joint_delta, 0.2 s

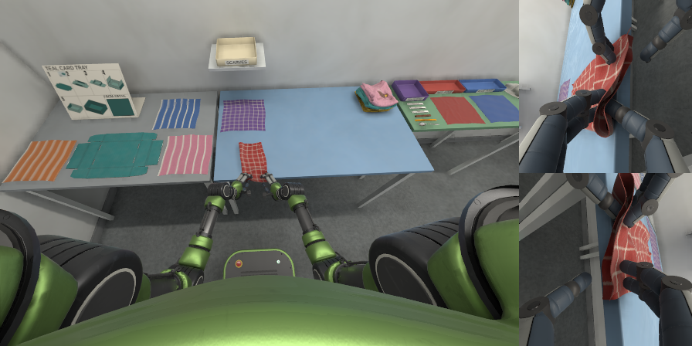R joints -11 -7 86 22 -61 -20, 525 -46 751, 74 50 -44, 51 0 86, 35, tips 0 -25 145, 12 25 147, -12 28 146. L joints -13 -7 90 22 -63 -20, 532 33 779, 75 -53 -40, -47 1 -88, 0, tips 0 6 143, 12 -6 145, -12 -8 145. Torso joints 646. Base. Camera 97 -3 1634, 48 -2 -88, -4 -100 0

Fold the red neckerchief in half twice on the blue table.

R497494498500531490495t500501500i500498500m500497500 Lt500486493i500512495m500511495 B500500500
